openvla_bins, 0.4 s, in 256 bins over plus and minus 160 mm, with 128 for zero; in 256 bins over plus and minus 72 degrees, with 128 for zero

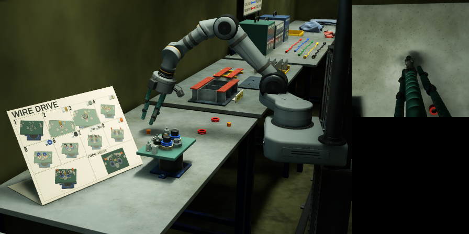R -109 7 2048, -33 88 35, -29 -45 84, 40. Base. Camera 699, 1 -95 -31

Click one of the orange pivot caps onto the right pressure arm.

128 134 131 128 128 128 79 128 128 128
